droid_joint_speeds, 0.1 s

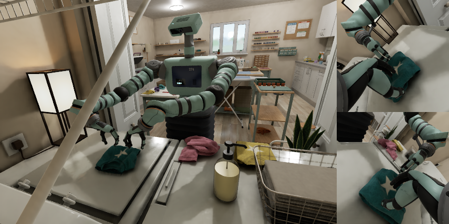R joints 60 31 -20 44 122 -118 -46, 567 -223 86, -2 5 -100, -11 99 5, 42, tips 13 12 104, 18 67 105, 4 67 105. L joints 74 11 -54 46 110 -69 -27, 558 -89 89, 1 -7 -100, -14 99 -7, 42, tips 12 -12 104, 18 -66 105, 3 -67 105. Torso joints 344. Base. Camera 1065 296 470, -86 -38 -35, -38 92 -6

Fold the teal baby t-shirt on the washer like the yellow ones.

[0.00, 0.00, 0.00, 0.00, 0.00, 0.00, 0.00, 0.47, 0.000, 0.000, 0.000, 0.000, 0.000, 0.000, 0.000, 0.000, 0.000, 0.00, 0.00, 0.00, 0.00, 0.00, 0.00, 0.00, 0.48, 0.000, 0.000, 0.000, 0.000, 0.000, 0.000, 0.000, 0.000, 0.000, 0.000, 0.000, 0.000, 0.00]
